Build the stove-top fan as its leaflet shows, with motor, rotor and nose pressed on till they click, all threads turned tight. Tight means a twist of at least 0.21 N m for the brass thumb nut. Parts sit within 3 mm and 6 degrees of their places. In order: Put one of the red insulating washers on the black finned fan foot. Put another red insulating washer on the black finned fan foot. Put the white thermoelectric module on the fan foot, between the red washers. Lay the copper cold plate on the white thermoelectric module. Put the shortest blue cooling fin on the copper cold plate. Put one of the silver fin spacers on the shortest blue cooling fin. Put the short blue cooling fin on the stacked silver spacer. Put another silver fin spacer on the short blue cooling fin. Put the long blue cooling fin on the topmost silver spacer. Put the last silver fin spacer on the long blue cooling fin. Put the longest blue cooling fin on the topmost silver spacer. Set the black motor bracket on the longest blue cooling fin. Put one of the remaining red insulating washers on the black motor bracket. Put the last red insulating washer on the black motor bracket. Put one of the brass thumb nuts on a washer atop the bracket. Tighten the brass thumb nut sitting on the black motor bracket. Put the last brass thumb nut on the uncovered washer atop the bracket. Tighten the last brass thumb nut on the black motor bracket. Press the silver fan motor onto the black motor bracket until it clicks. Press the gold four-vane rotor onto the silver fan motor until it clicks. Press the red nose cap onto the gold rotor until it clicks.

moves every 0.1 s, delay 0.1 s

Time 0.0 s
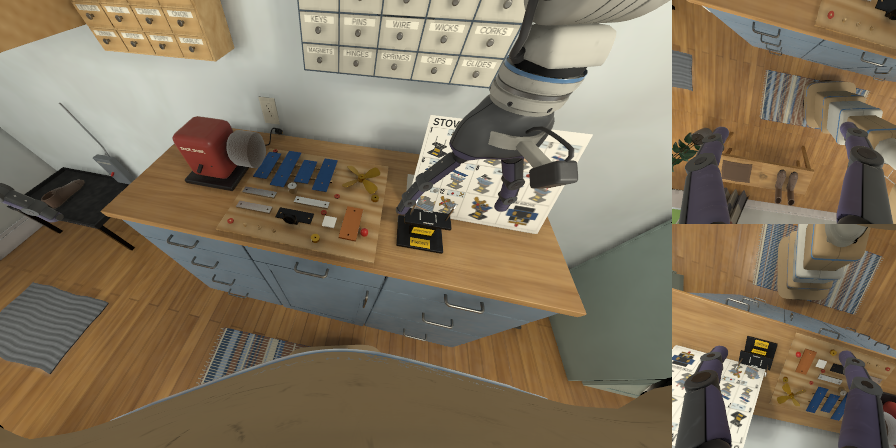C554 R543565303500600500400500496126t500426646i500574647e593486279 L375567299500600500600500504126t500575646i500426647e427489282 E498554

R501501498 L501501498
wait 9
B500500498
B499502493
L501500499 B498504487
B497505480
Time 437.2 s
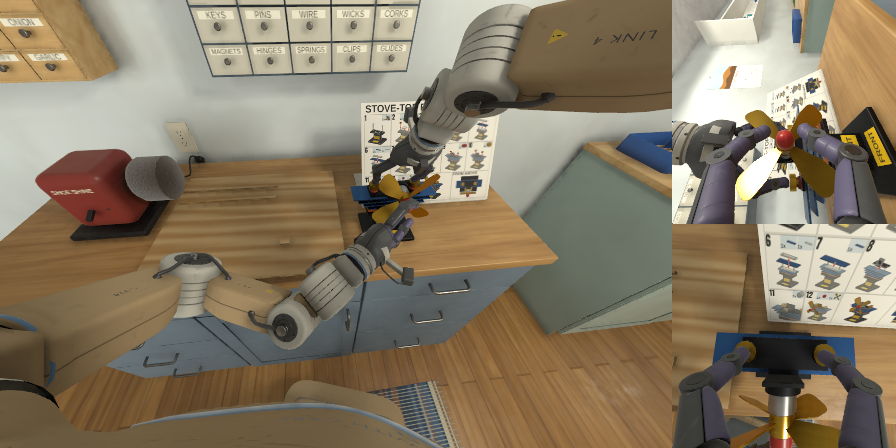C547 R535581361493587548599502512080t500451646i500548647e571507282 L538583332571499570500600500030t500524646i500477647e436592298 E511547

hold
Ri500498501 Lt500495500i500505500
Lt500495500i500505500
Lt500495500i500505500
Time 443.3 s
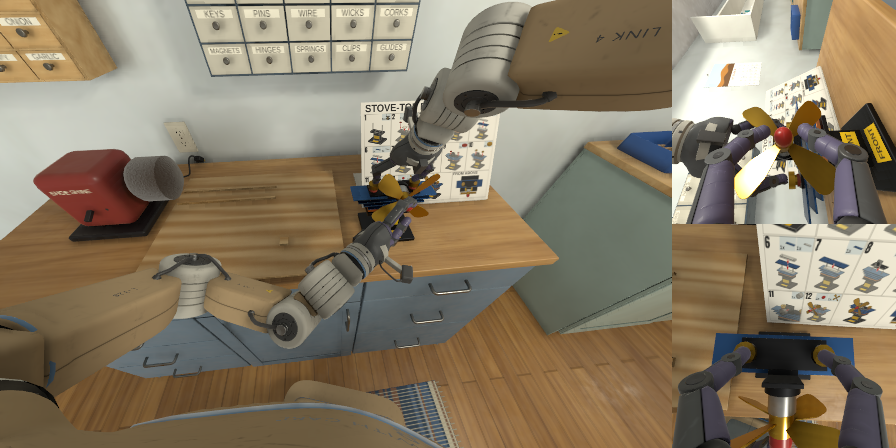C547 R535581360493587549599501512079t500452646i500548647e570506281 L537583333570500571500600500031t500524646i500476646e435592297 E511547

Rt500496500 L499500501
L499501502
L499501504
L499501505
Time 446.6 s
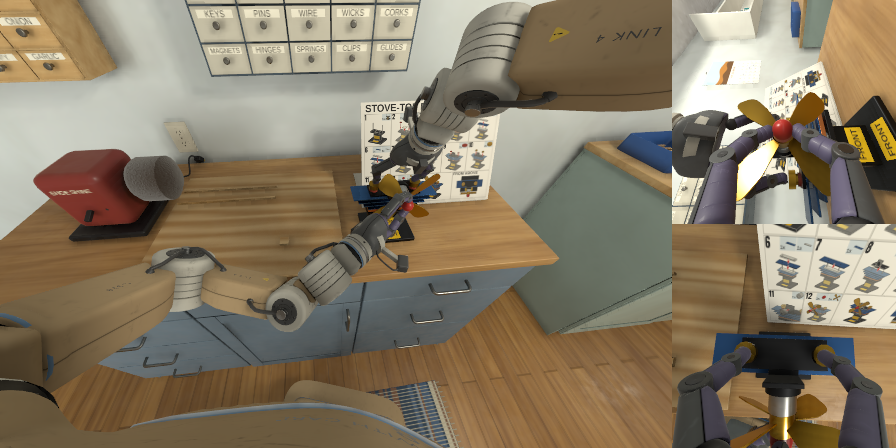C547 R535581360493587549599501512078t500453645i500548647e570506281 L536583338570500572500600500018t500516646i500481646e433590299 E511547

Rt500500501
L500501496
Rt500499501
hold
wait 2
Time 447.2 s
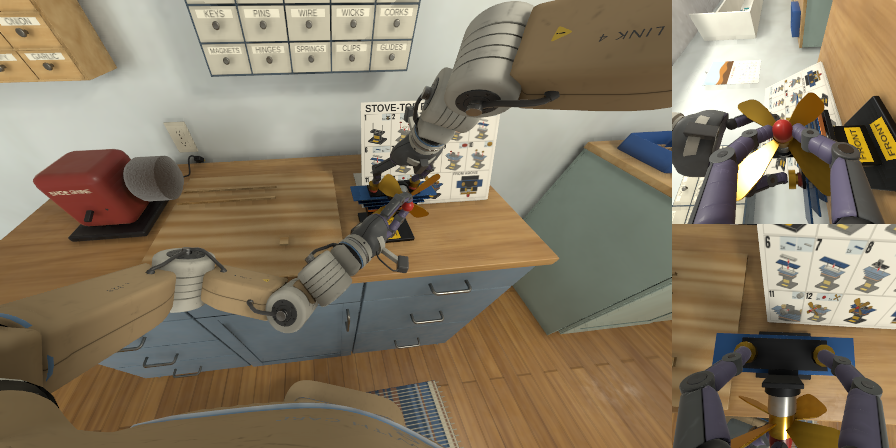C547 R535581360493587549599502512078t500453646i500548647e571506281 L536583338570500572500600500018t500516646i500481646e433590298 E511547

Rt500498500
hold
hold
Rt500498500 L500501498
hold
Rt500497500
hold
L500501499
Ri500502500
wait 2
R500496499 L500500497t500482492i500527488
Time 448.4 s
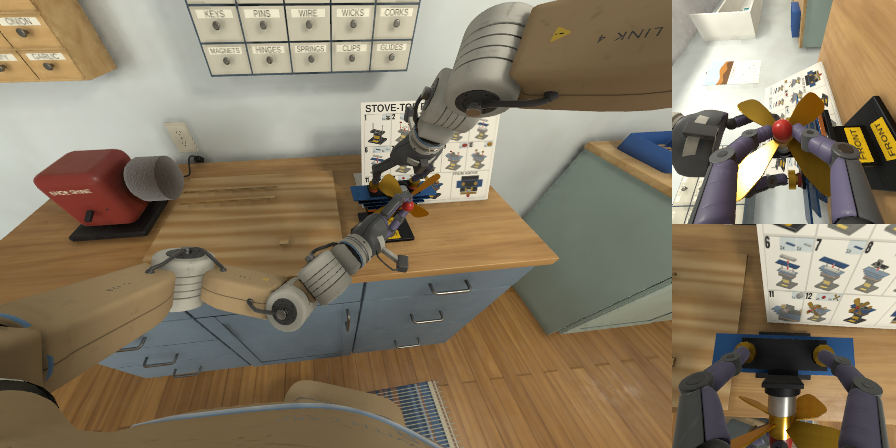C547 R535581360493587549599501512080t500451646i500548647e570506281 L536583338570500571500600500018t500516646i500481646e433590299 E511547

R500489499 Lt500493497i500511496
R499483498t500501500i500499500 L500500496t500501500i500499500
R500480497i500499500 L500500494t500503500i500497500
R505473496499501501500 L501501490t500504500i500496500
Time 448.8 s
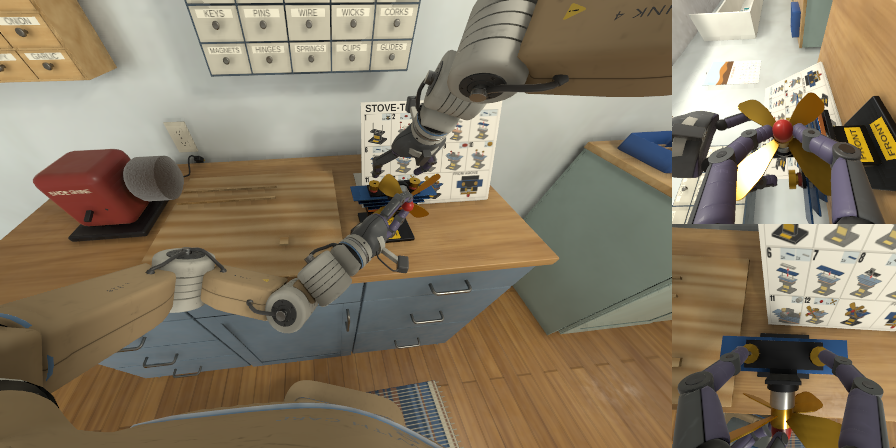C547 R535576360493587549599501512083t500450646i500549647e570504279 L536583338570500572500600500020t500517646i500480646e433590298 E511547

R510464495498502501500 L502501487t500508500i500494500
R517454493499502501500 L502501484t500506500i500497500
R523450492 L500500484500500499500
R524452494501500499500 L488498488500501496500
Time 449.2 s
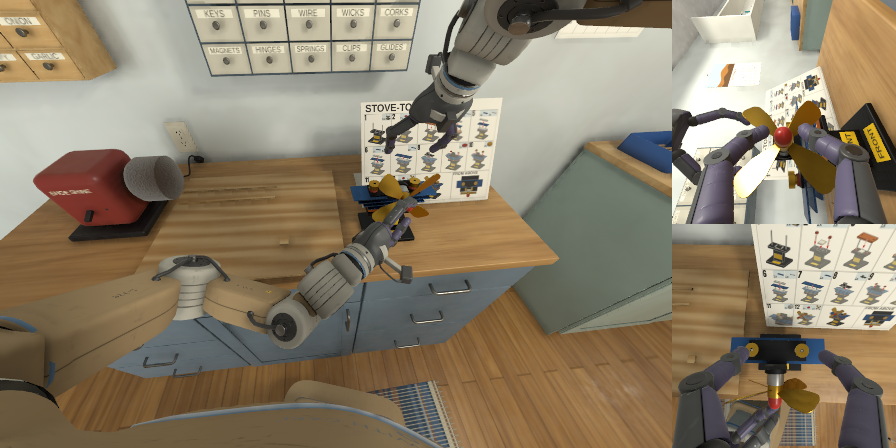C547 R540558359493588548599503510081t500451646i500549647e571497275 L537583332570500571500600500033t500525646i500475646e435593296 E511547

R523457497502499498500 L474497493500502492500e472499501
R516469498501498498500 L457495504500503488500e451491506
R510481498 L445492514501504487500e437482506
R504492498499499500500 L439490516501502493500e432473504
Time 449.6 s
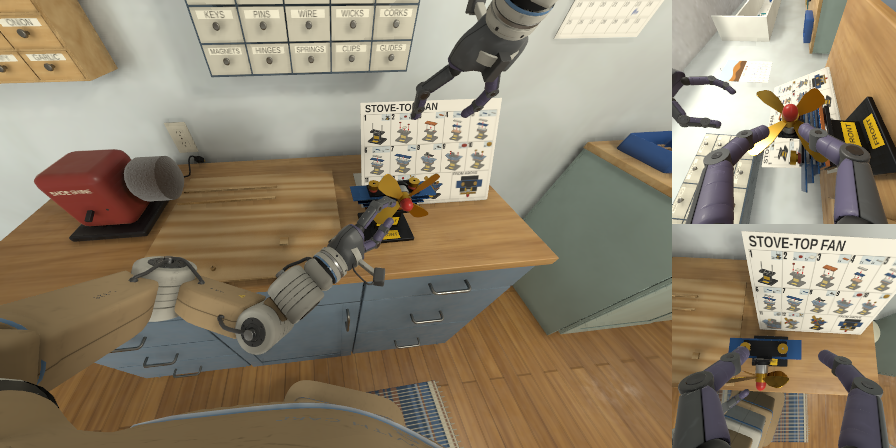C547 R549541358493587549599501512081t500451646i500549647e571490269 L523581332572492569513599499033t500525646i500475646e424593296 E511547

R501498498 L439488514500500501500e434465500
L441486512500498508500e437457497
L447486509500497513500e444453494
L461489506500497511500e460462492
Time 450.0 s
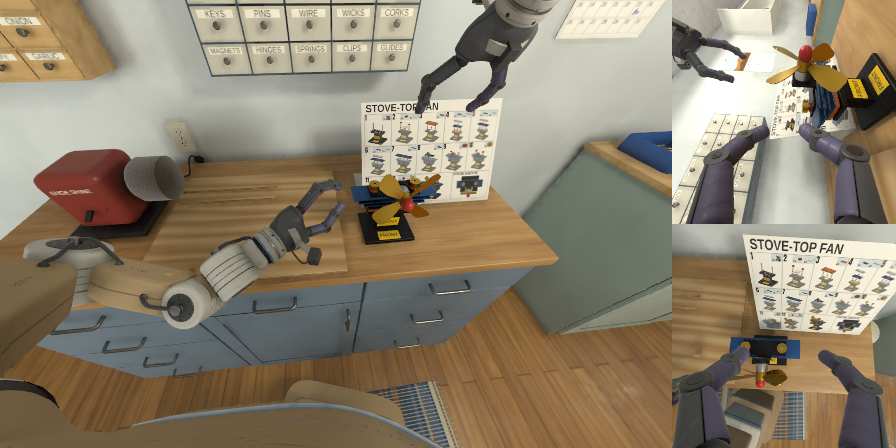C547 R550540358493587548599501513081t500451646i500549647e571490268 L497576338572495569508600499033t500525646i500475646e396580295 E511547

L476494503501497506500e477476494
L489498501e490488497
Le496495499
L501500499
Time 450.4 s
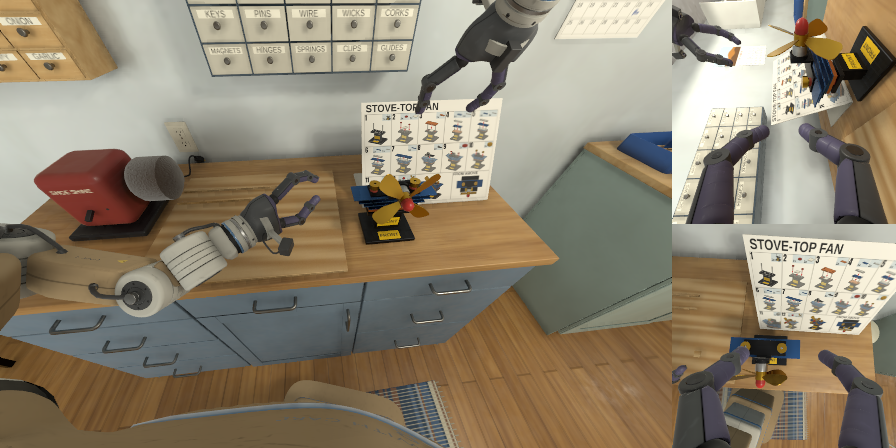C547 R550540358493587548599501513081t500451646i500549647e571490268 L488573339570500572500600500033t500525646i500475646e384569292 E511547

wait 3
R502502498
R502502497
R502502497
hold
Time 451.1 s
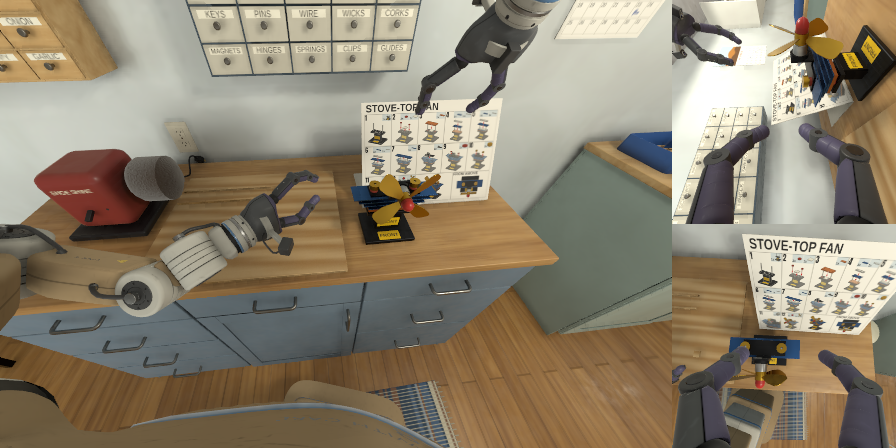C547 R550540358493587548599501513081t500451646i500549647e572490268 L488573339570500572500600500033t500525646i500475646e384569292 E511547

hold
hold
hold
hold
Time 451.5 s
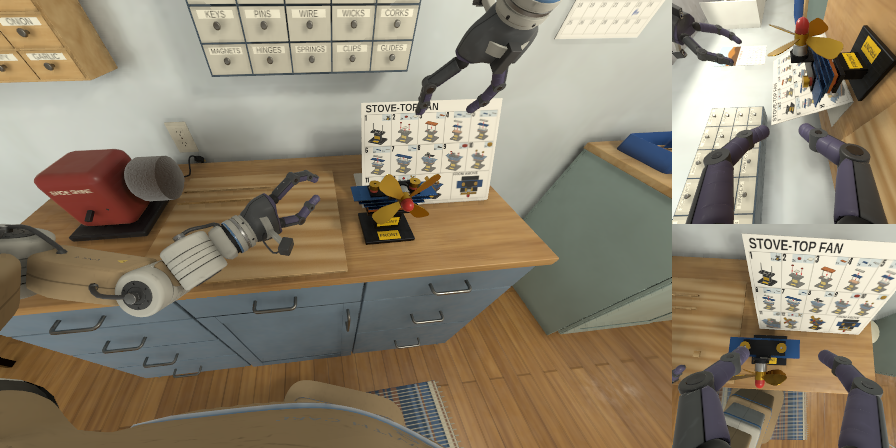C547 R550540358493587548599501513081t500451646i500549647e572490268 L488573339570500572500600500033t500525646i500475646e384569292 E511547

hold
hold
hold
hold
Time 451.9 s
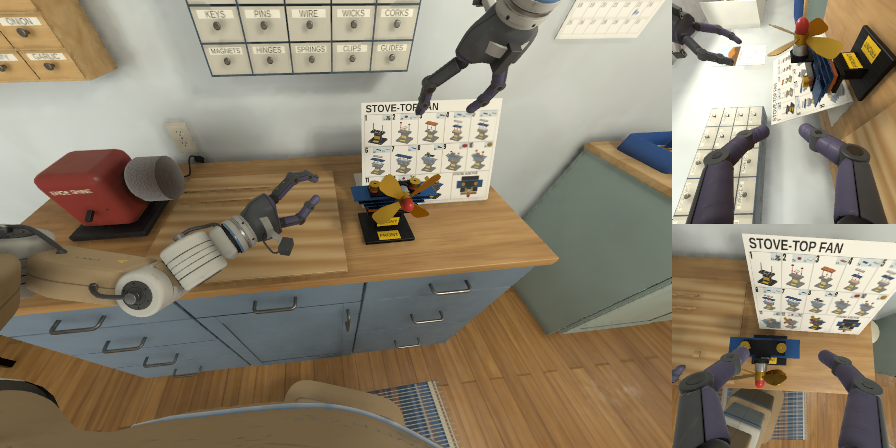C547 R550540358493587548599501513081t500451646i500549647e572490268 L488573339570500572500600500033t500525646i500475646e384569292 E511547

done
